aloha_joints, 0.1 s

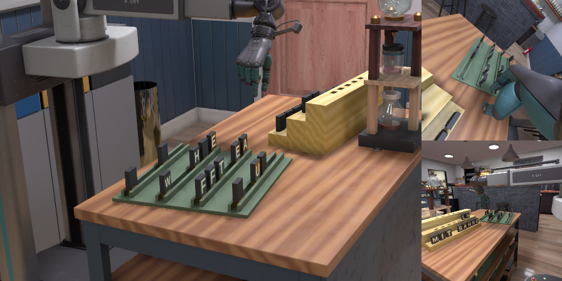R joints -5 88 116 -32 -95 103, 645 -50 167, 2 6 -100, -15 -99 -7, 16, tips 15 23 122, 15 72 123, 6 36 87, -9 31 78, -18 32 70. Torso joints 700. Camera 1322 -1745 664, -42 85 -33, 90 42 -5
[-0.082, 1.528, 0.116, -0.566, -1.653, 1.799, 0.17, 0.015, 0.023, 0.122, 0.015, 0.072, 0.123, 0.006, 0.036, 0.087, -0.009, 0.031, 0.078, -0.018, 0.032, 0.070, 0.700]

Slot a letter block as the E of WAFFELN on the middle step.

[-0.005, 1.530, 0.125, -0.489, -1.828, 2.094, 0.17, 0.015, 0.024, 0.122, 0.015, 0.073, 0.123, 0.006, 0.036, 0.087, -0.009, 0.031, 0.078, -0.018, 0.033, 0.071, 0.700]
